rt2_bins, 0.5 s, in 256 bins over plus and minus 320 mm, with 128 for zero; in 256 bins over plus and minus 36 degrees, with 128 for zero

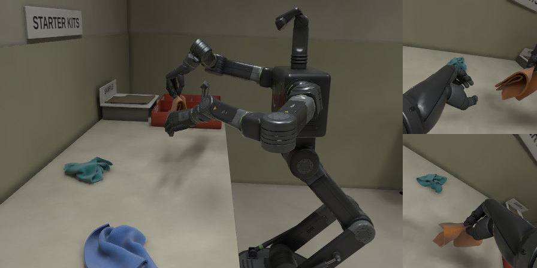R 507 -63 302, 0 0 -100, 97 -22 0, 0, tips 8 36 124, 21 47 124, 4 52 128, -13 47 122, -28 49 109. L 476 124 220, 10 -77 -63, -99 -12 -1, 28, tips 15 -25 125, 21 -68 125, 4 -69 125, -12 -69 121, -28 -71 109. Base. Camera 375 1477 602, 1 -96 -29, -100 -2 4

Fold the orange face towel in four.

0 128 128 128 128 128 96 255 128 128 128 128 128 128 128 128 128 128 128 128 128 128 128 128 114 128 111 126 146 180 128 128 128 128 128 128 128 128 128 128 128 128 128 128 128 128 128 128
